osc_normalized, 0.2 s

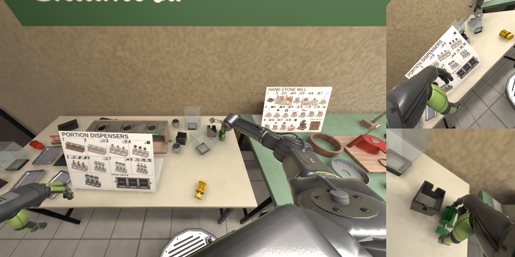R 579 -436 28, -6 4 -100, 85 -52 -8, 55, tips 15 -1 125, 15 93 126, 6 45 63, -10 43 56, -22 42 51. L 331 301 254, 0 0 -100, -82 58 0, 59, tips 15 -10 125, 24 -84 125, 6 -84 126, -10 -40 66, -22 -39 60. Base. Head -21 45. Camera 97 -29 676, 66 -26 -70, -37 -93 0

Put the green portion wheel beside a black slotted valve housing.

[0.002, 0.001, 0.011, -0.006, 0.000, 0.000, 0.17, 0.000, 0.000, 0.000, 0.000, 0.000, 0.000, 0.000, 0.000, 0.000, 0.000, 0.000, 0.000, 0.000, 0.000, 0.000, 0.002, -0.001, 0.000, 0.000, 0.000, 0.000, -0.23, 0.000, 0.000, 0.000, 0.000, 0.000, 0.000, 0.000, 0.000, 0.000, 0.000, 0.000, 0.000, 0.000, 0.000, 0.000, 0.000, 0.000, 0.000, 0.000, 0.000]
